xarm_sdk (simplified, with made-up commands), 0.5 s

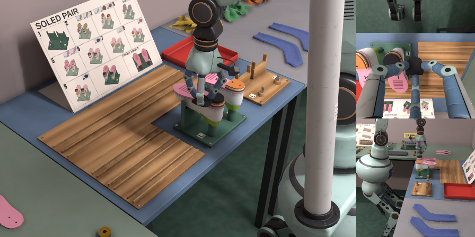R 293 80 176, 1 1 -100, 49 87 2, 29, tips 0 -24 145, 19 11 146, -19 11 146. Base. Camera -300 861 849, 52 -60 -61, -75 -66 1
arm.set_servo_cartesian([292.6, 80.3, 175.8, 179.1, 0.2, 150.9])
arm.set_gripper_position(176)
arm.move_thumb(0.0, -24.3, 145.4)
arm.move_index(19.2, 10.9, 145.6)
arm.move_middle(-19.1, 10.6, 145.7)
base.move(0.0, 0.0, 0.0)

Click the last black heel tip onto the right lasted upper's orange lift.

arm.set_servo_cartesian([293.9, -23.3, 180.2, 179.1, 0.1, 150.4])
arm.set_gripper_position(89)
arm.move_thumb(0.0, -21.6, 144.9)
arm.move_index(13.6, 8.2, 143.4)
arm.move_middle(-14.1, 7.7, 144.0)
base.move(0.1, 0.0, 0.0)
